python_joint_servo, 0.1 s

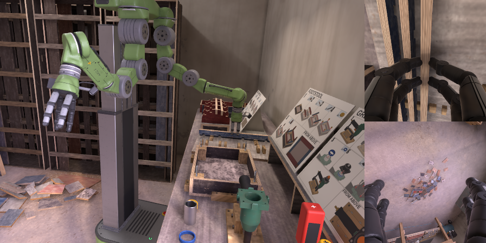R joints 88 -2 58 72 47 -129 18, 106 -723 337, 2 -42 -91, 51 -78 37, 126, tips 18 -74 147, 18 74 147, -18 74 147, -18 -74 147. L joints 6 4 50 26 19 -97 122, 542 285 68, -2 17 -99, 11 -98 -17, 7, tips 19 11 145, 18 -12 146, -18 -12 145, -18 11 145. Torso joints 831. Base. Camera 663 -1316 571, -27 92 -27, 95 30 4
right.servo_j([1.529, -0.026, 1.013, 1.249, 0.818, -2.256, 0.322])
right.gripper.move(0.126)
right.move_thumb(0.018, -0.074, 0.147)
right.move_index(0.018, 0.074, 0.147)
right.move_middle(-0.018, 0.074, 0.147)
right.move_ring(-0.018, -0.074, 0.147)
left.servo_j([0.099, 0.077, 0.879, 0.450, 0.339, -1.687, 2.121])
left.gripper.move(0.007)
left.move_thumb(0.019, 0.011, 0.145)
left.move_index(0.018, -0.012, 0.146)
left.move_middle(-0.018, -0.012, 0.145)
left.move_ring(-0.018, 0.011, 0.145)
torso.move(0.831)
base.move(0.000, 0.000, 0.000)

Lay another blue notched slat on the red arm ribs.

right.servo_j([1.530, -0.026, 1.013, 1.248, 0.818, -2.256, 0.321])
left.servo_j([0.097, -0.075, 1.073, 0.515, 0.406, -1.830, 2.147])
left.gripper.move(0.000)
left.move_thumb(0.019, -0.020, 0.125)
left.move_index(0.018, 0.033, 0.111)
left.move_middle(-0.018, 0.031, 0.112)
left.move_ring(-0.018, -0.033, 0.112)
